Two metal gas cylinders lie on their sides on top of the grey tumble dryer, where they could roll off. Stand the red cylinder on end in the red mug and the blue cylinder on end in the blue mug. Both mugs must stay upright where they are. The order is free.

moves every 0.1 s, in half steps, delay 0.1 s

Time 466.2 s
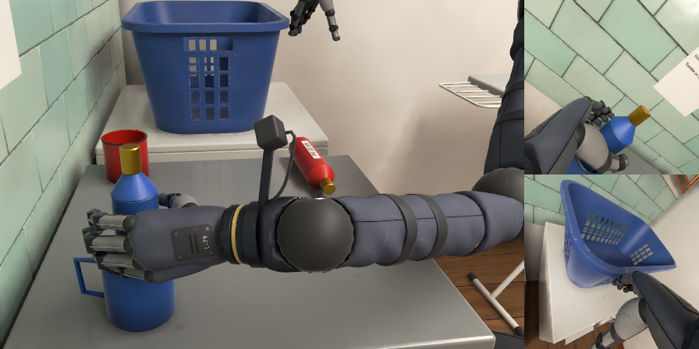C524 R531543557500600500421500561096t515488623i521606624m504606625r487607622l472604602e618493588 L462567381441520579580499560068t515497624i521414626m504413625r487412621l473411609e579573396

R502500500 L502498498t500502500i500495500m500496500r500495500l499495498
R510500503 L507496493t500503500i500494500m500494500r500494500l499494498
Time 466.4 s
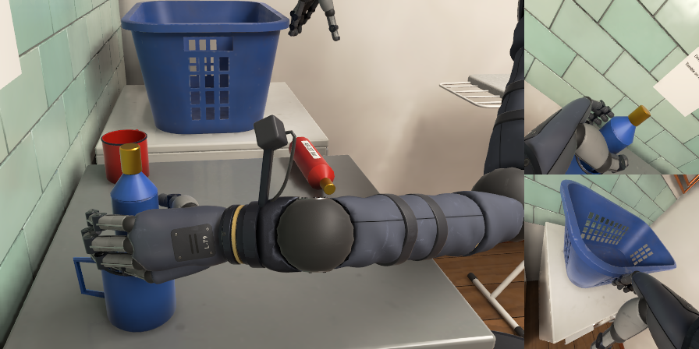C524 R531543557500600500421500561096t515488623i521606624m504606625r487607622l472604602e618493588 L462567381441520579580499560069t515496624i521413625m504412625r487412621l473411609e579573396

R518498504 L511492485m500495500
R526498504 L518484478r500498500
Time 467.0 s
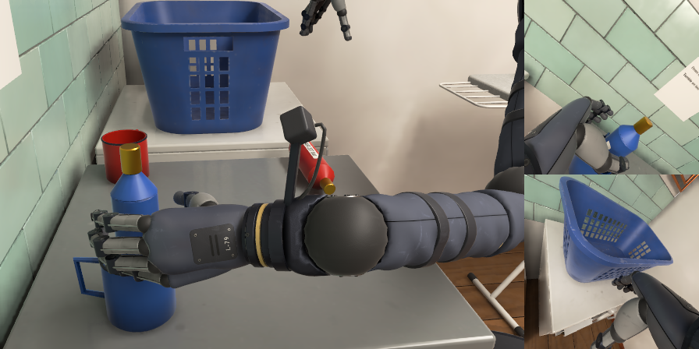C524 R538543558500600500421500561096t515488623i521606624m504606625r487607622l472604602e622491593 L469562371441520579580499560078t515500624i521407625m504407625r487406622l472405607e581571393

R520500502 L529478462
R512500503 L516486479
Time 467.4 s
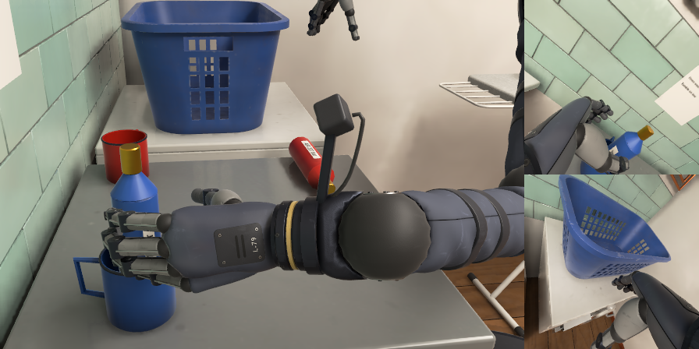C524 R542543559500600500421500561096t515488623i521606624m504606625r487607622l472604602e625491595 L474558365442520579580499560078t515500624i521407625m504407625r487406622l472405607e583568389

hold
hold
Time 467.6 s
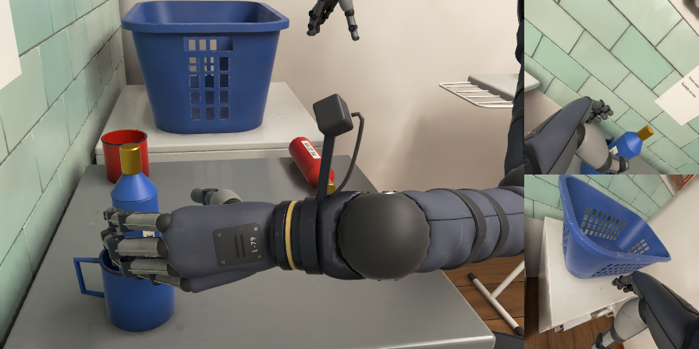C524 R542543559500600500421500561096t515488623i521606624m504606625r487607622l472604602e625491595 L474558365442520579580499560078t515500624i521407625m504407625r487406622l472405607e583568389

R500492500e500492500 L500492500e502490496
R500480500e500480500 L500480500e502478496
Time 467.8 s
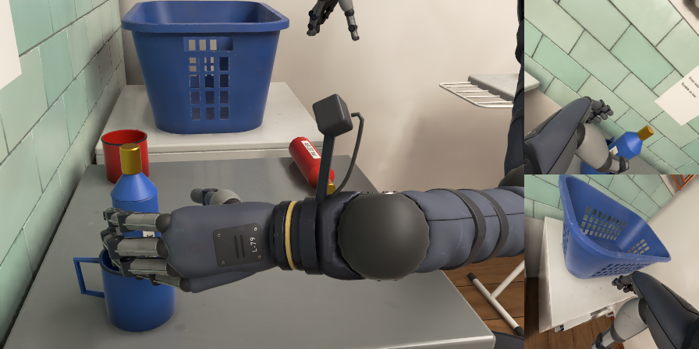C524 R542543559500600500421500561096t515488623i521606624m504606625r487607622l472604602e625491595 L474558365442520579580499560078t515500624i521407625m504407625r487406622l472405607e583568389

R500468500e500468500 L502468500e500466500
R502456500e500458500 L502458500e500458500
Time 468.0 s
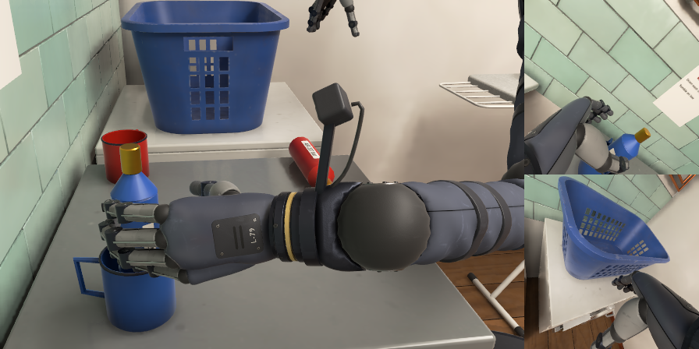C524 R542540559500600500421500561096t515488623i521606624m504606625r487607622l472604602e625489595 L474555365442520579580499560078t515500624i521407625m504407625r487406622l472405607e584565389

R502448500e502452500 L502448500e500454498
R502448500e502452498 L500446500e498454498
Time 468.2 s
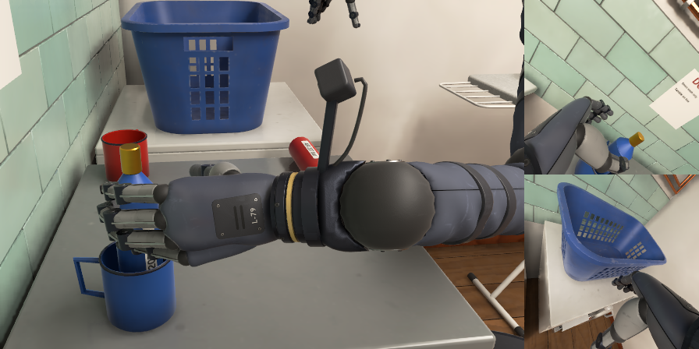C524 R542534559500600500421500561096t515488623i521606624m504606625r487607622l472604602e625484595 L474550365442520579580499560078t515500624i521407625m504407625r487406622l472405607e584561389

R500454500e500456500 L500454500e498456498
R500456500e500458500 L500456500e500458500
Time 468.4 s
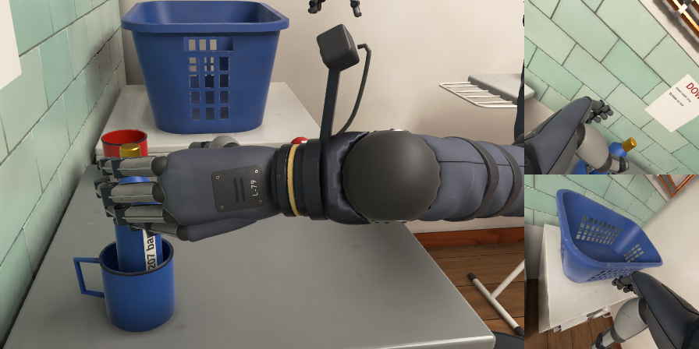C524 R542528559500600500421500561096t515488623i521606624m504606625r487607622l472604602e625479595 L474544365442520579580499560078t515500624i521407625m504407625r487406622l472405607e583556388

R500458500e500458500 L500458500e500458500
R500460500e500460500 L500460502e500458500
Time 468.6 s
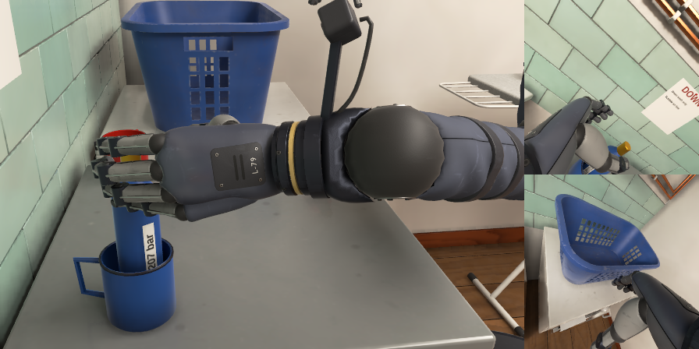C524 R542524559500600500421500561096t515488623i521606624m504606625r487607622l472604602e625474595 L474539365442520579580499560078t515500624i521407625m504407625r487406622l472405607e583551388

R500460500e500460500 L502460502e500458500
R500458500e500456500 L502458500e500458500
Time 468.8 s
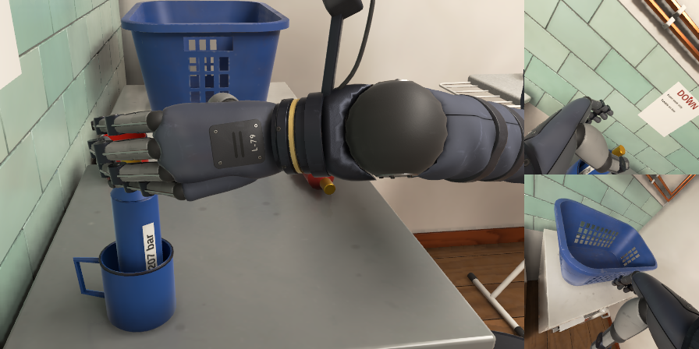C524 R542519558500600500421500561096t515488623i521606624m504606625r487607622l472604602e625469595 L474535365442520579580499560078t515500624i521407625m504407625r487406622l472405607e584546388

R502458500e500456500 L500456500e498458500
R502458500e500458500 L500458500e498458500
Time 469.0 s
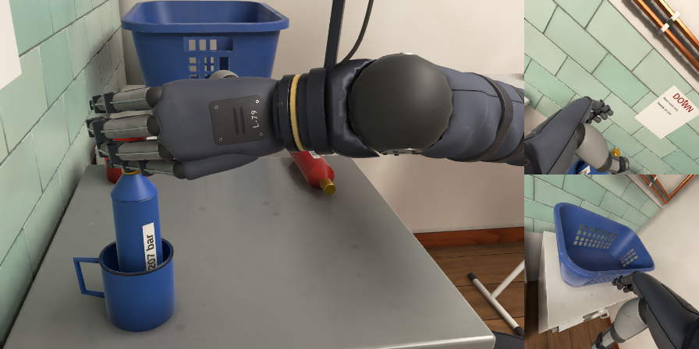C524 R542514559500600500421500561096t515488623i521606624m504606625r487607622l472604602e625465595 L474530365442520579580499560078t515500624i521407625m504407625r487406622l472405607e584541388

R500464502e500462502 L500464500e500460502
R500476502e498470502 L500476500e500466502
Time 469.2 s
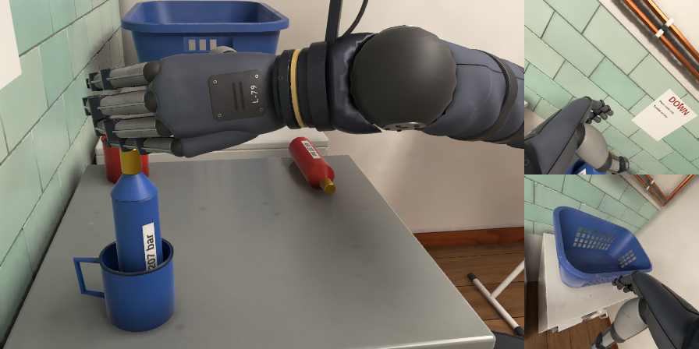C524 R542510558500600500421500561096t515488623i521606624m504606625r487607622l472604602e625460595 L474525365442520579580499560078t515500624i521407625m504407625r487406622l472405607e583537388

Le500484502
R500498500
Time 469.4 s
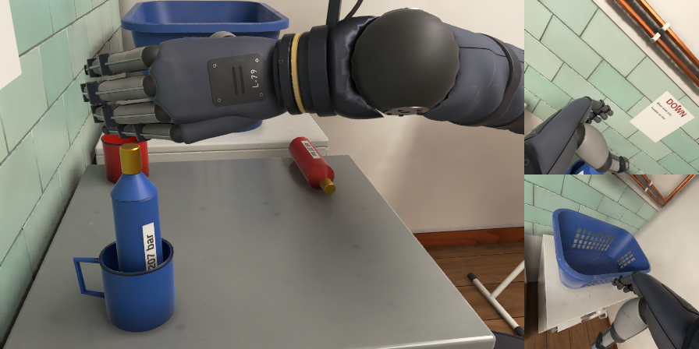C524 R542508559500600500421500561096t515488623i521606624m504606625r487607622l472604602e625456595 L474523365442520579580499560078t515500624i521407625m504407625r487406622l472405607e583533389

hold
L500496500
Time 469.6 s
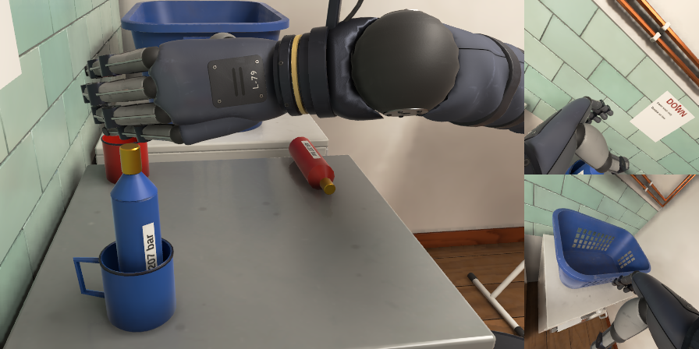C524 R542508559500600500421500561096t515488623i521606624m504606625r487607622l472604602e625456595 L474524365442520579580499560078t515500624i521407625m504407625r487406622l472405607e583533389

hold
L504498502498500500500t500498500i500502500m500502500r500502500l500501501
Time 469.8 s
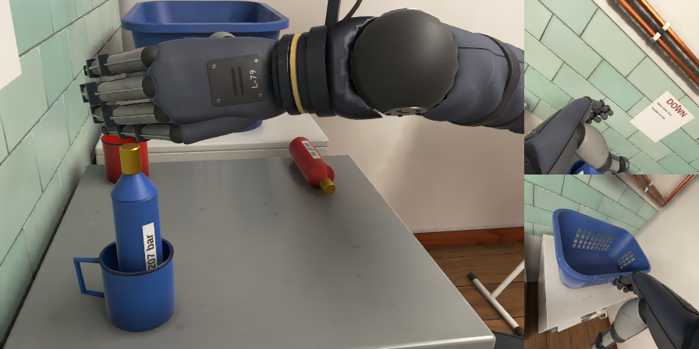C524 R542508559500600500421500561096t515488623i521606624m504606625r487607622l472604602e625456595 L474523365442520579580499560078t515500624i521407625m504407625r487406622l472405607e583533389

L512500525492504497500t500494500
L521502552485508493500t500498500
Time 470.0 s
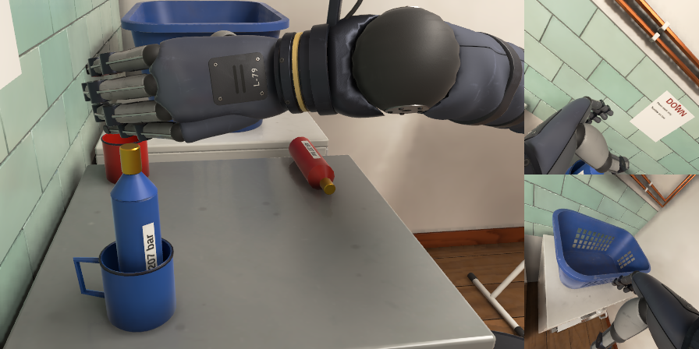C524 R542508559500600500421500561096t515488623i521606624m504606625r487607622l472604602e625456595 L474523366442521579580499560076t515499624i521408625m504407625r487407621l472406608e584533389

L531508575481510492500
L538514590479510492500t500502500
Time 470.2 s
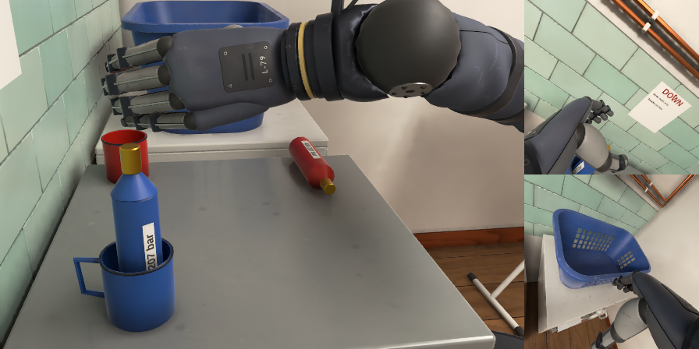C524 R542508558500600500421500561096t515488623i521606624m504606625r487607622l472604602e625456595 L477524372445529579582501557072t515496624i521409625m504408625r487408621l472407608e587534389

L541520598481510490500
L539524598483510492500
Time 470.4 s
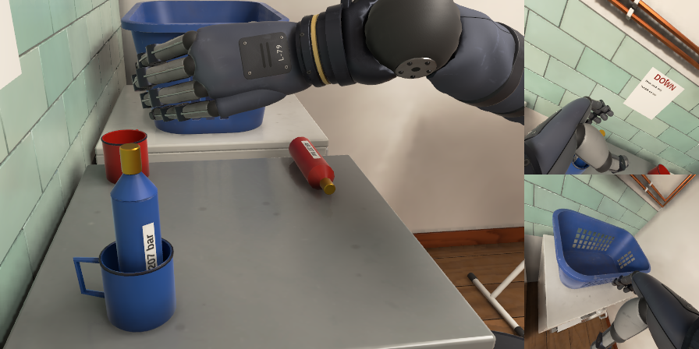C524 R542508559500600500421500561096t515488623i521606624m504606625r487607622l472604602e625456595 L482527383449537578584503554074t515497624i521409625m504408625r487408621l472407608e594538390

L540528594483510492500
L540530594485510493500
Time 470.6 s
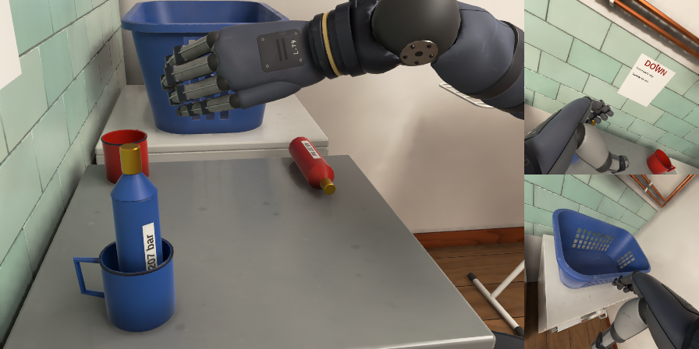C524 R542508559500600500421500561096t515488623i521606624m504606625r487607622l472604602e625456595 L486530394453543577586504551074t515497624i521409625m504408625r487408621l472407608e600540391

L538532594485510493500
L538532594484508495500
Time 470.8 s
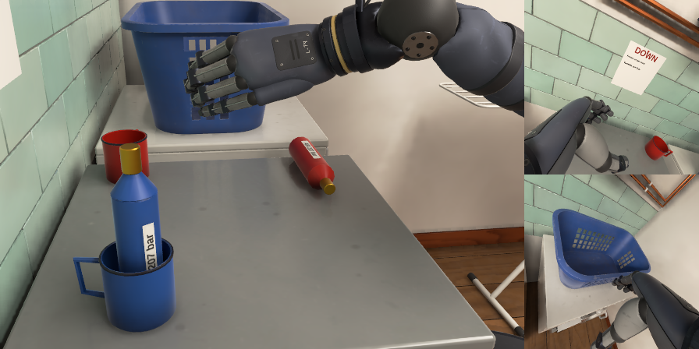C524 R542508559500600500421500561096t515488623i521606624m504606625r487607622l472604602e625456595 L491534404457549575588504548074t515498624i521409625m504408625r487408621l472407608e606542393

L540534594484508495500
L540534594487508493500
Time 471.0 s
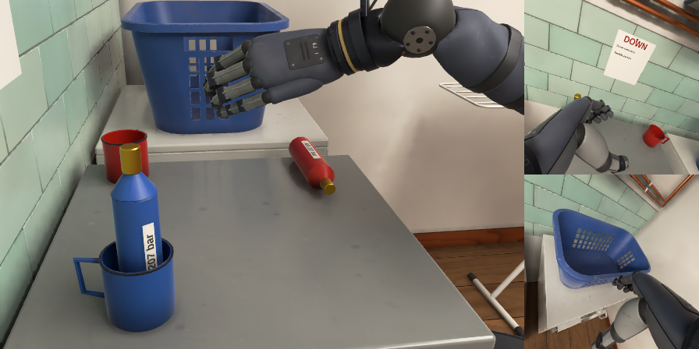C524 R542508559500600500421500561096t515488623i521606624m504606625r487607622l472604602e625456595 L496538414460555573589506545074t515498624i521409625m504408625r487408621l472407608e610544395

L538536594487508493500
L536538594485508493500
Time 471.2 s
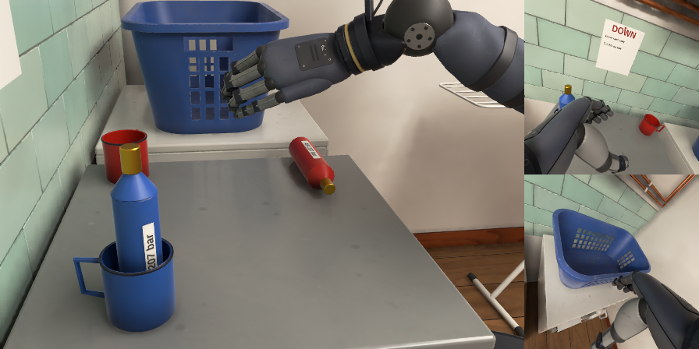C524 R542508559500600500421500561096t515488623i521606624m504606625r487607622l472604602e625456595 L500542425463560571590505542074t515498624i521409625m504408625r487408621l472407608e614546397

L536540592485508493500
L538542592487508493500
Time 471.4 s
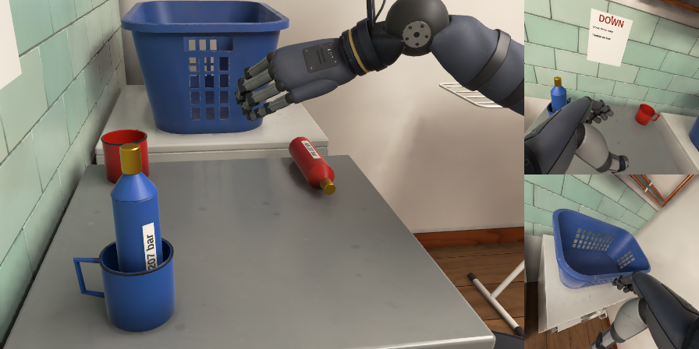C524 R542508559500600500421500561096t515488623i521606624m504606625r487607622l472604602e625456595 L504547435467565568592506540074t515498624i521409625m504408625r487408621l472407608e616548400

L538542592486510495500
L538542592485510493500
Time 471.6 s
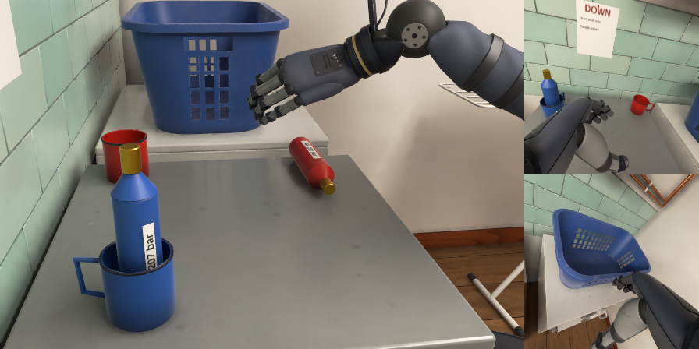C524 R542508559500600500421500561096t515488623i521606624m504606625r487607622l472604602e625456595 L509552445470569566593505537074t515498624i521409625m504408625r487408621l472407608e618551404

L536546590483508492500
L534548589483508492500
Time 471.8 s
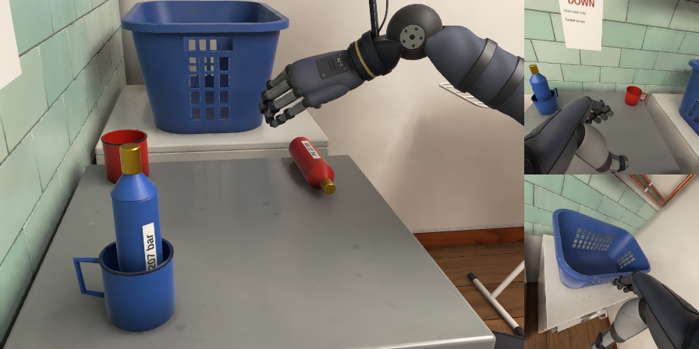C524 R542508559500600500421500561096t515488623i521606624m504606625r487607622l472604602e625456595 L513557455474574562594505533074t515498624i521409625m504408625r487408621l472407608e620553408

L534550587483510492500e497514528
L534554585481510492500e489506511
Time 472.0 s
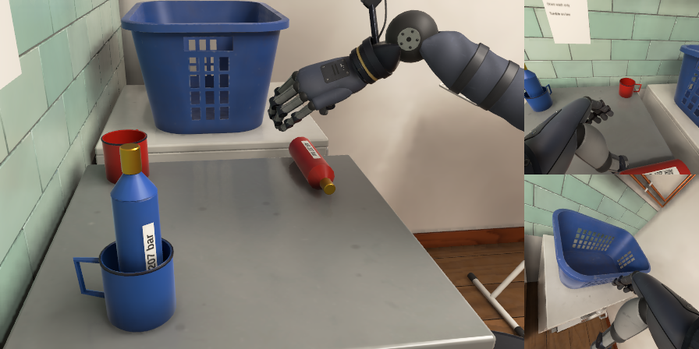C524 R542508559500600500421500561096t515488623i521606624m504606625r487607622l472604602e625456595 L517562465478579557595505530074t515498624i521409625m504408625r487408621l472407608e621556414

L533560581477512490500e482510518
L529562575475512488500e474512526
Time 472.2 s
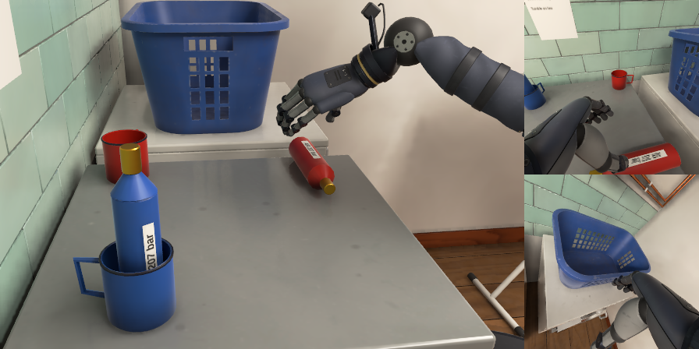C524 R542508559500600500421500561096t515488623i521606624m504606625r487607622l472604602e625456595 L522569474483584551597504526074t515498624i521409625m504408625r487408621l472407608e620557415

L521558556475512488500e470510519
L511546531479512490500
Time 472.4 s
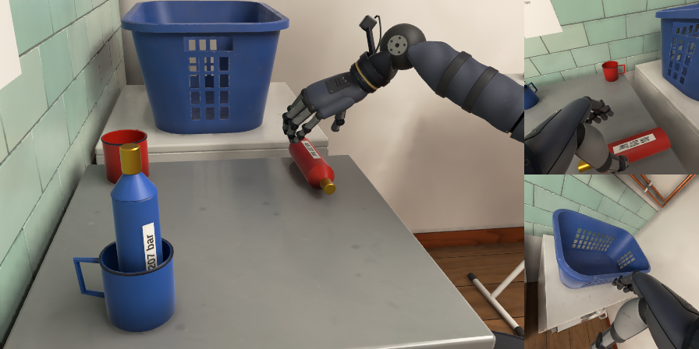C524 R542508559500600500421500561096t515488623i521606624m504606625r487607622l472604602e625456595 L525576482489589544598502521074t515498624i521409625m504408625r487408621l472407608e617558418

L505526512488506495500
L502508502
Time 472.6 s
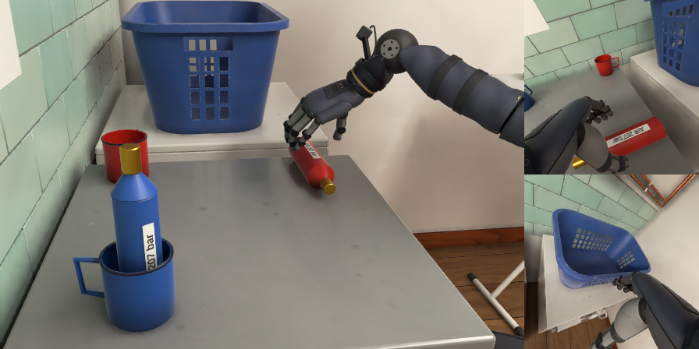C524 R542508559500600500421500561096t515488623i521606624m504606625r487607622l472604602e625456595 L526581484493593537599500517074t515498624i521409625m504408625r487408621l472407608e614559420

L500500500
L500500500500502500500
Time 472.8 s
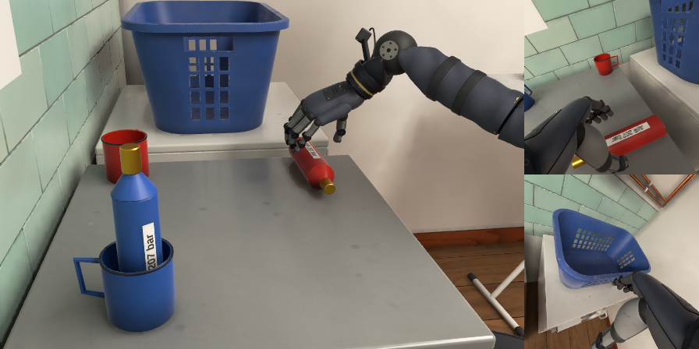C524 R542508559500600500421500561096t515488623i521606624m504606625r487607622l472604602e625456595 L526581484493593537598500517074t515498624i521409625m504408625r487408621l472407608e614559421

hold
hold
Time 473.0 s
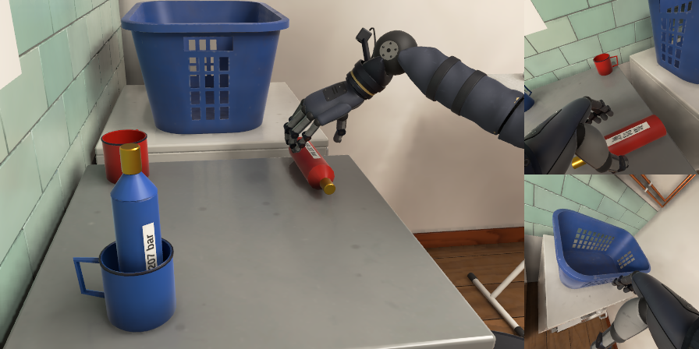C524 R542508559500600500421500561096t515488623i521606624m504606625r487607622l472604602e625456595 L526581484494593537599500517074t515498624i521409625m504408625r487408621l472407608e614559420

L498522500500498500500
L498544498
